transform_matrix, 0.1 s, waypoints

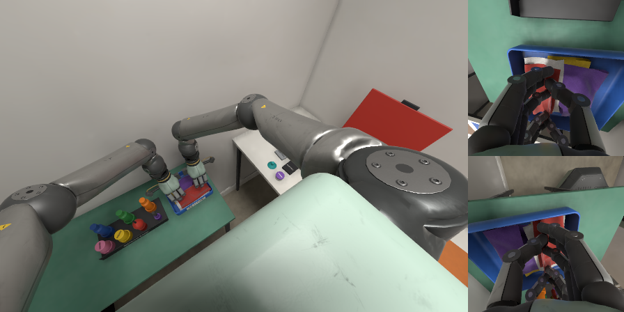R 513 -104 51, -21 6 -97, -98 -2 21, 0, tips 0 -7 145, 23 -4 144, 0 8 149, -23 -3 145. L 510 7 50, -22 -7 -97, 98 -1 -22, 0, tips 0 7 145, 23 3 145, 0 -8 149, -23 4 145. Base. Camera 117 -41 805, 48 -32 -82, -55 -83 0
right matrix: 0.004 -0.977 -0.214 0.513 -0.998 -0.018 0.064 -0.104 -0.067 0.213 -0.975 0.051; gripper: 0.000; thumb: 0.000 -0.007 0.145; index: 0.023 -0.004 0.144; middle: 0.000 0.008 0.149; ring: -0.023 -0.003 0.145
left matrix: -0.007 0.976 -0.219 0.510 0.997 -0.009 -0.070 0.007 -0.071 -0.218 -0.973 0.050; gripper: 0.000; thumb: 0.000 0.007 0.145; index: 0.023 0.003 0.145; middle: 0.000 -0.008 0.149; ring: -0.023 0.004 0.145
base: 0.000 0.000 0.000

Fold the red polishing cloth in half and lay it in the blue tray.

right matrix: -0.004 -0.979 -0.206 0.515 -0.997 -0.011 0.070 -0.104 -0.071 0.206 -0.976 0.051; thumb: 0.000 0.003 0.140; middle: 0.000 -0.003 0.145; ring: -0.023 -0.004 0.145
left matrix: -0.005 0.977 -0.213 0.511 0.998 -0.009 -0.066 0.007 -0.066 -0.212 -0.975 0.049; thumb: 0.000 0.000 0.141; middle: 0.000 0.002 0.144
base: 0.000 0.001 0.000
